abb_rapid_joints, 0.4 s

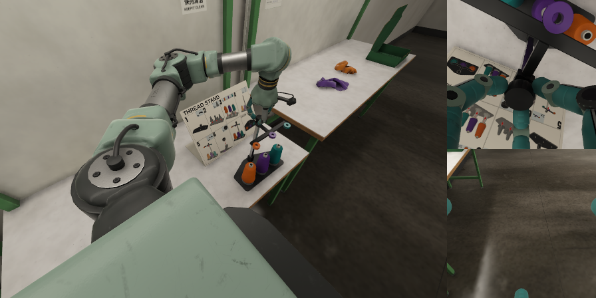R joints 53 108 -47 133 -145 40 -7, 460 -472 491, 94 -3 -34, -20 -86 -47, 142, tips 0 -82 147, 71 41 147, -71 41 147. L joints 84 57 -77 101 123 -122 138, 506 358 295, 8 8 -99, -59 -80 -11, 28, tips 0 21 146, 21 -12 146, -18 -11 146. Torso joints 441. Base. Head 50 50. Camera 73 58 712, 41 49 -77, 77 -64 0
T_ROB_R: MoveAbsJ [52.8,108.4,-47.3,133.0,-145.1,40.2,-6.7], vmax, fine, tool0;
T_ROB_R: g_MoveTo 142.1;
T_ROB_R: Set_thumb [0.0,-81.9,146.7];
T_ROB_R: Set_index [70.7,40.8,146.7];
T_ROB_R: Set_middle [-70.7,40.8,146.7];
T_ROB_L: MoveAbsJ [84.1,57.0,-76.8,101.0,123.4,-121.6,137.5], vmax, fine, tool0;
T_ROB_L: g_MoveTo 27.5;
T_ROB_L: Set_thumb [0.0,20.8,146.1];
T_ROB_L: Set_index [20.5,-12.3,146.1];
T_ROB_L: Set_middle [-17.6,-10.6,145.9];
Set_torso [441.0];
Set_base [0.0,0.0,0.0];
Set_head [50.0,50.0];

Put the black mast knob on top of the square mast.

T_ROB_R: MoveAbsJ [52.8,108.5,-47.4,133.0,-145.1,40.1,-6.7], vmax, fine, tool0;
T_ROB_R: Set_thumb [0.0,-81.8,146.7];
T_ROB_R: Set_index [70.7,40.8,146.8];
T_ROB_L: MoveAbsJ [83.9,57.2,-76.8,101.1,123.2,-121.4,137.4], vmax, fine, tool0;
T_ROB_L: g_MoveTo 41.6;
T_ROB_L: Set_thumb [0.0,29.5,146.2];
T_ROB_L: Set_index [26.5,-16.0,146.1];
T_ROB_L: Set_middle [-25.2,-15.2,145.9];
Set_base [-0.2,0.0,0.0];
